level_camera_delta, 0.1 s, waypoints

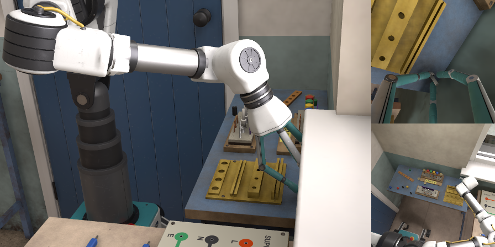R 207 534 849, 43 90 -11, 87 -44 -22, 18, tips 0 -15 199, 13 7 200, -13 8 200. Base. Camera 569, -3 41 91, 100 7 0

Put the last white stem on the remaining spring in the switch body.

R500501500500500501486t500506500i493497500m507496499 B500500500
